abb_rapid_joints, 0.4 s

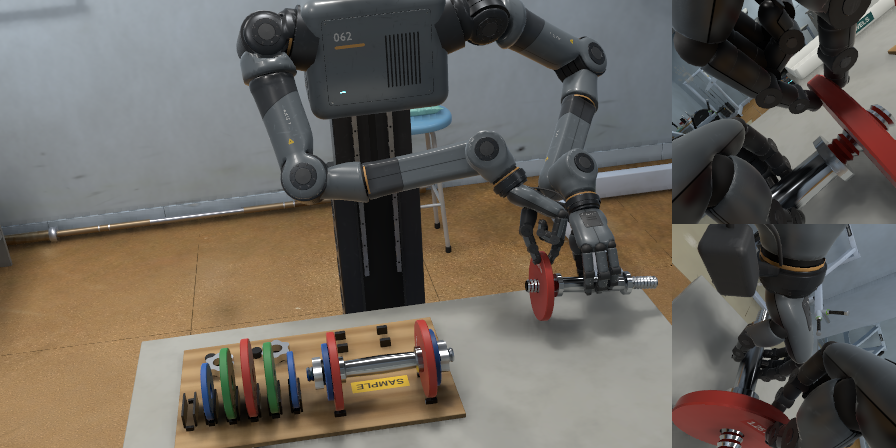R joints 35 -1 -70 90 2 -65 7, 447 240 985, 42 -11 -90, 29 96 1, 1, tips 18 33 123, 24 56 125, 6 45 63, -14 43 56. L joints -24 59 -24 117 -13 -31 69, 448 325 915, 24 -1 -97, -97 1 -24, 24, tips 17 -26 124, 25 -65 125, 6 -67 124, -14 -67 121. Torso joints 799. Base. Camera 1742 -212 1775, -89 5 -46, 11 99 -9
T_ROB_R: MoveAbsJ [35.0,-1.4,-70.2,89.8,2.1,-64.9,6.7], vmax, fine, tool0;
T_ROB_R: g_MoveTo 0.6;
T_ROB_R: Set_thumb [17.6,33.5,123.3];
T_ROB_R: Set_index [24.3,56.0,124.8];
T_ROB_R: Set_middle [5.6,45.1,63.2];
T_ROB_R: Set_ring [-13.6,42.9,56.0];
T_ROB_L: MoveAbsJ [-24.3,59.4,-24.1,117.5,-13.3,-30.5,69.0], vmax, fine, tool0;
T_ROB_L: g_MoveTo 23.6;
T_ROB_L: Set_thumb [16.8,-26.0,123.6];
T_ROB_L: Set_index [25.2,-65.5,124.8];
T_ROB_L: Set_middle [5.6,-66.7,124.4];
T_ROB_L: Set_ring [-14.4,-67.4,120.7];
Set_torso [799.0];
Set_base [0.0,0.0,0.0];

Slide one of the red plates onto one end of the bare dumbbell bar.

T_ROB_R: MoveAbsJ [40.7,-2.4,-73.7,86.4,4.4,-63.7,12.5], vmax, fine, tool0;
T_ROB_R: g_MoveTo 0.0;
T_ROB_R: Set_thumb [23.7,62.8,110.1];
T_ROB_R: Set_index [22.3,28.2,109.6];
T_ROB_R: Set_middle [5.6,45.1,63.1];
T_ROB_R: Set_ring [-13.5,43.0,56.0];
T_ROB_L: MoveAbsJ [-25.0,59.5,-23.7,118.4,-13.7,-30.9,69.1], vmax, fine, tool0;
T_ROB_L: g_MoveTo 8.7;
T_ROB_L: Set_thumb [20.7,-56.0,112.6];
T_ROB_L: Set_index [24.2,-48.9,118.7];
T_ROB_L: Set_middle [5.6,-56.7,119.4];
T_ROB_L: Set_ring [-14.7,-65.9,120.1];
Set_torso [800.1];
